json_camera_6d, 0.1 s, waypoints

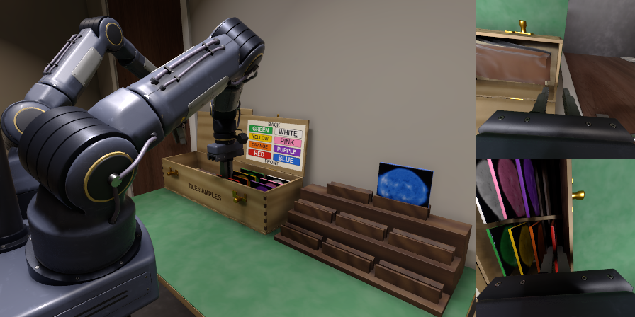R -35 67 919, 4 97 25, -73 20 -65, 6. L -239 -74 1193, 18 90 39, -69 -17 71, 28. Base. Camera 412, -3 -97 -25
{"right": {"position": [-0.035, 0.067, 0.919], "rotation": [0.684, 0.161, -0.712, -0.729, 0.200, -0.655], "gripper": 0.006}, "left": {"position": [-0.239, -0.074, 1.193], "rotation": [-0.704, 0.395, -0.590, -0.686, -0.167, 0.708], "gripper": 0.028}, "base": [0.000, 0.000, 0.000]}

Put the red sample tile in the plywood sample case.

{"right": {"position": [-0.035, 0.069, 0.919], "rotation": [0.685, 0.163, -0.710, -0.728, 0.200, -0.656], "gripper": 0.004}, "left": {"position": [-0.239, -0.074, 1.193], "rotation": [-0.704, 0.394, -0.591, -0.686, -0.160, 0.710], "gripper": 0.028}, "base": [0.000, 0.000, -0.001]}
